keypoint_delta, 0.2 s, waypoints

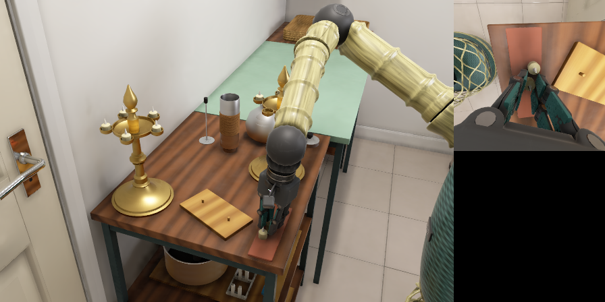R 111 688 769, -7 99 8, -75 -10 65, 19. Camera 727, 0 53 85, 100 0 0

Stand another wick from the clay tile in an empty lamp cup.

R502477511499499502507500497
